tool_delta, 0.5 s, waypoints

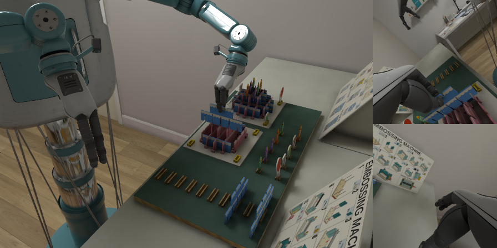R -194 381 504, 0 100 0, 48 0 -88, 96, tips 15 -12 123, 21 106 124, 4 106 125. L 96 544 882, -6 99 -9, 43 11 90, 0, tips 15 -41 124, 16 -54 126, 7 -45 63. Base. Camera 710, -1 56 83, 100 3 0

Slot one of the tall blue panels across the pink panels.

R500500500 L500502514500500500500t501492497i501509497m500500500 B500500500
